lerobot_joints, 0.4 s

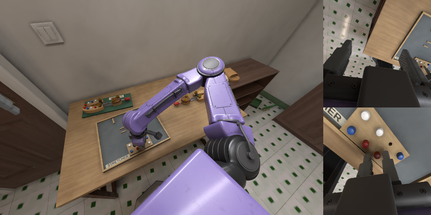R joints 113 43 61 132 -62 -83 60, 348 -117 49, 0 0 -100, 74 -67 0, 22. L joints 142 9 18 57 16 -107 43, 600 240 317, 0 0 -100, 0 -100 0, 94. Torso joints 640. Base. Head -39 49. Camera 111 -49 593, 51 -42 -75, -63 -78 0
{"right_j1.pos": 112.8, "right_j2.pos": 43.4, "right_j3.pos": 61.2, "right_j4.pos": 132.3, "right_j5.pos": -62.0, "right_j6.pos": -82.8, "right_j7.pos": 60.1, "right_grip.pos": 24, "left_j1.pos": 142.3, "left_j2.pos": 9.4, "left_j3.pos": 17.6, "left_j4.pos": 56.7, "left_j5.pos": 16.3, "left_j6.pos": -107.4, "left_j7.pos": 43.4, "left_grip.pos": 100, "t1.pos": 640.2, "forward.pos": 0.0, "left.pos": 0.0, "turn_left.pos": 0.0, "pan.pos": -39.0, "tilt.pos": 48.8}

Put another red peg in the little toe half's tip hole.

{"right_j1.pos": 111.3, "right_j2.pos": 43.0, "right_j3.pos": 59.9, "right_j4.pos": 132.0, "right_j5.pos": -65.0, "right_j6.pos": -81.2, "right_j7.pos": 60.2, "right_grip.pos": 24, "left_j1.pos": 142.3, "left_j2.pos": 9.4, "left_j3.pos": 17.6, "left_j4.pos": 56.7, "left_j5.pos": 16.3, "left_j6.pos": -107.4, "left_j7.pos": 43.4, "left_grip.pos": 100, "t1.pos": 640.2, "forward.pos": 0.0, "left.pos": 0.1, "turn_left.pos": 0.0, "pan.pos": -39.0, "tilt.pos": 48.8}
